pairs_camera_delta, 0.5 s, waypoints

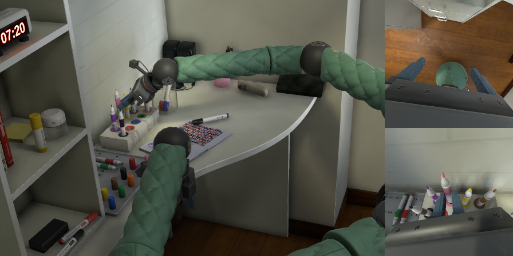R -238 -81 2013, -74 49 47, 15 -56 81, 15. L -32 222 1462, 7 87 48, 44 -46 77, 110. Base. Camera 1768, -7 -87 -49

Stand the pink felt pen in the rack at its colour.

R: position x=+1 y=+6 z=+4 rotation rx=-1.1 ry=+0.7 rz=+0.5 grip=-15 | L: position x=+0 y=+0 z=+0 | base forward=+0 left=+0 turn_left=+0.0
